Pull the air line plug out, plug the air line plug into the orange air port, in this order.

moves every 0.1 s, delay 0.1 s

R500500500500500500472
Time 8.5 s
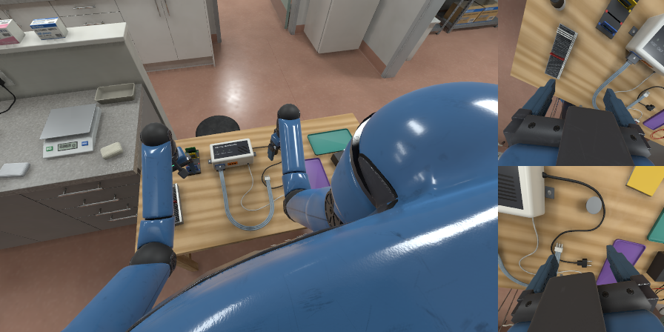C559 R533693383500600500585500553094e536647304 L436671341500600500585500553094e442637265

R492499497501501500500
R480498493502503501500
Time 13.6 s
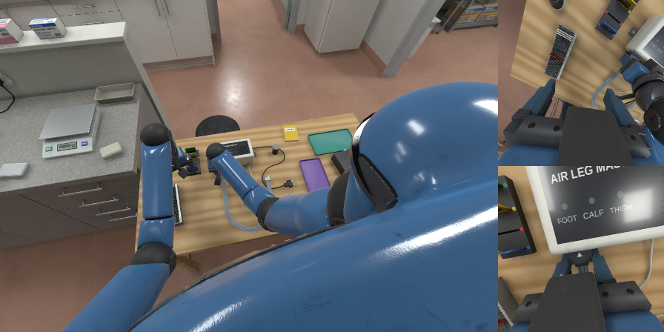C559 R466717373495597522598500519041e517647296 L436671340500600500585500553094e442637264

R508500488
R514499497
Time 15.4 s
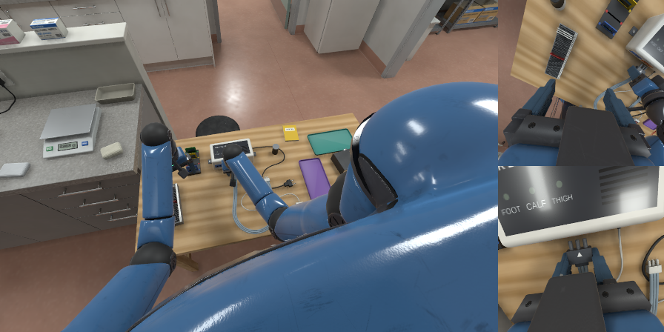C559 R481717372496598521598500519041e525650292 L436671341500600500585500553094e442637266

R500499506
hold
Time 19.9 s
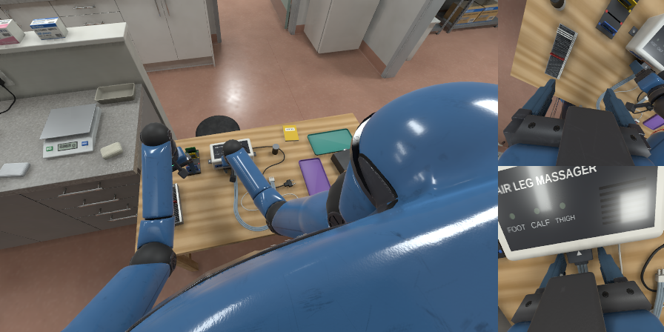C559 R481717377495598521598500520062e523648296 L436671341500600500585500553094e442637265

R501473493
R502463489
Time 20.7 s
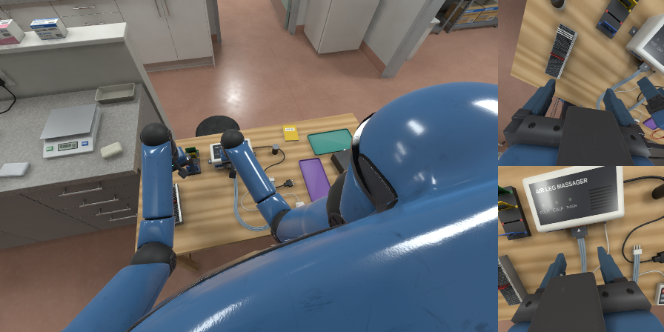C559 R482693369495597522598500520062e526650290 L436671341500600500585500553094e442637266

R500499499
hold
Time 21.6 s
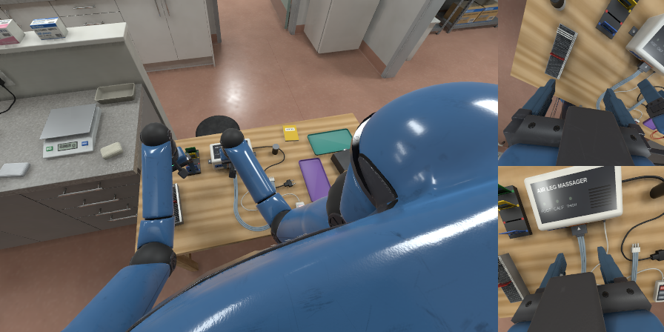C559 R482692368495598521598500520062e526650289 L436671341500600500585500553094e442637265

done
